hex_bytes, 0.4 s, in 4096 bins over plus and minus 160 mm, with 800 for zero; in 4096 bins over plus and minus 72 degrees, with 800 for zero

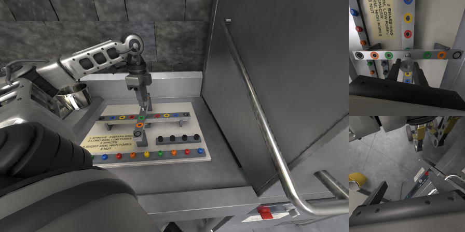R 324 121 -137, 0 100 0, -77 0 64, 110. L -134 257 434, 1 100 0, 16 0 99, 33. Base. Head 40 38. Camera 418, 0 62 79, 100 0 0

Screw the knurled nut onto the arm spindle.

80080080080080080000086581C88D80180B780CB5800800800800800
